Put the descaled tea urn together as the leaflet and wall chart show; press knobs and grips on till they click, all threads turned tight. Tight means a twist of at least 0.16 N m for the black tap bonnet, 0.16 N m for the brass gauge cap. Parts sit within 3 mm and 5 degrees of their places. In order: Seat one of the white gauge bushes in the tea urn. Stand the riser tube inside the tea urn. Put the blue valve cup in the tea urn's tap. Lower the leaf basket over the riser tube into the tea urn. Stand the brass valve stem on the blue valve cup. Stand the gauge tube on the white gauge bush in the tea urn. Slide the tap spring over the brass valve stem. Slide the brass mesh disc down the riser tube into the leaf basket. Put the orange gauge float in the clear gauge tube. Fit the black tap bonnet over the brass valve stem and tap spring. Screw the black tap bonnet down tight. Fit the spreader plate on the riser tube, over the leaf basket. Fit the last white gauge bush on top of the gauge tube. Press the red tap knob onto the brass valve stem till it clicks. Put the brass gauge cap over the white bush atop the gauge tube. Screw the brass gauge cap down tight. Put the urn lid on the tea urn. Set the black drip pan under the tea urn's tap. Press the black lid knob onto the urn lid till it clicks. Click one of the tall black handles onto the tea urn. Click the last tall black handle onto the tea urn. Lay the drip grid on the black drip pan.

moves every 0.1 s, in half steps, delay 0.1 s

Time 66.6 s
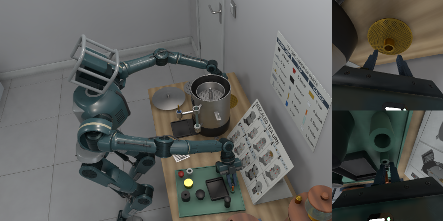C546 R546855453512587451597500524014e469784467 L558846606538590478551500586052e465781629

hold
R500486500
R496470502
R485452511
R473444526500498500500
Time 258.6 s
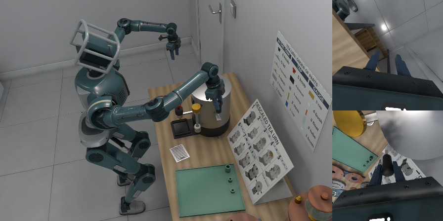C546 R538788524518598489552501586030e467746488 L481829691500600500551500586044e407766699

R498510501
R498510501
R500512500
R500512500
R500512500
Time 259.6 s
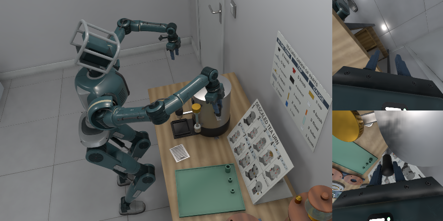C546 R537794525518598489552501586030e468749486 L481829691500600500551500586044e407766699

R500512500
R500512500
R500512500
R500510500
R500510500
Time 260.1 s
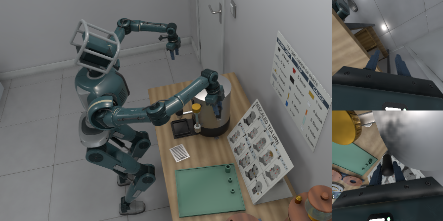C546 R537798525518598489552501586030e468750485 L481829691500600500551500586044e407766699

R500512500
R500512500
R500508500
hold
hold
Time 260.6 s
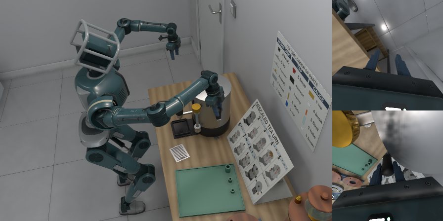C546 R537799525518598489552500586030e468751485 L481829691500600500551500586044e407766699

R500506500
R500510500
R500516500
R500520500500498500500
R500526500
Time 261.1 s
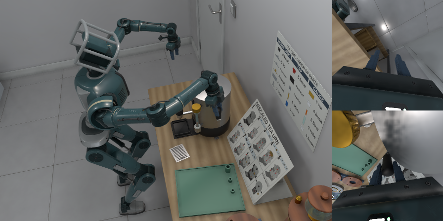C546 R537799525519598489551500586030e468751484 L481829691501600500551500586044e407766699

R500530500
R500536500
R502540499
R502544499
R502502499501500502500
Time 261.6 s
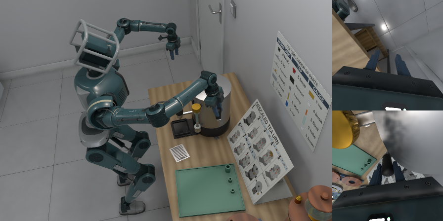C546 R537800524520597489551499586030e468751484 L481829691501600500551500586044e407766699

hold
R500502500499500503500
hold
hold
hold
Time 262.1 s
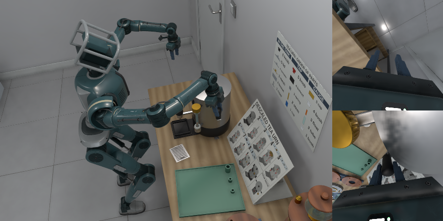C546 R537800524519597489551500586030e468751484 L481829691500600500551500586044e407766699

R500500500499500503500
R500498500
hold
hold
hold
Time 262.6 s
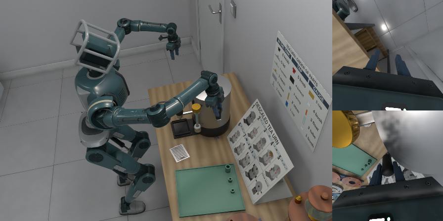C546 R537800524519598489551500586030e468751484 L481829691500600500551500586044e407766699

R500494500
R500492500
hold
hold
R500494500
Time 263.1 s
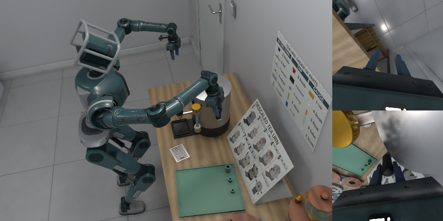C546 R537800524518598489551500586030e468751484 L481829691500600500551500586044e407766699

R500496500498500501515
hold
hold
hold
R500500500499500503500
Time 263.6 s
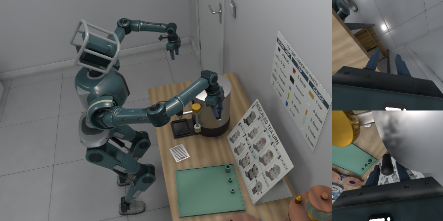C546 R537799525518598489551500586045e468751485 L481829691500600500551500586044e407766699

R500488500
R498472501
R497448499
R493434499499502498492
R461434496498508496500
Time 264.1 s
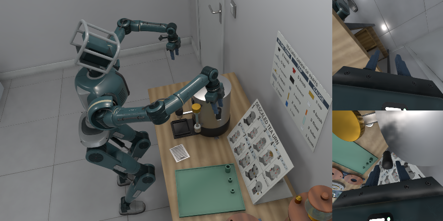C546 R537791524517598488552501586045e468749486 L481829691500600500551500586044e407766699

R421448493495514494500
R392468487493522490500
R380484486493526490500e450476437
R376498485491528491500e451480443
R376506485491530491500
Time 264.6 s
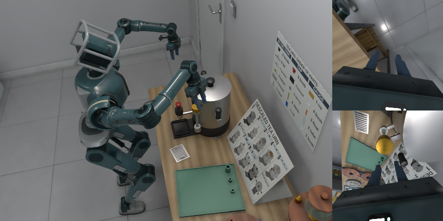C546 R510781522523595479567501574037e456741472 L481829691500600500551500586044e407766699

R381526487489530492500
R389548490489532492500e471482481
R410578496488530493500e488484497
R428600501488528493500e510498513
R450614501491526495500e531516523
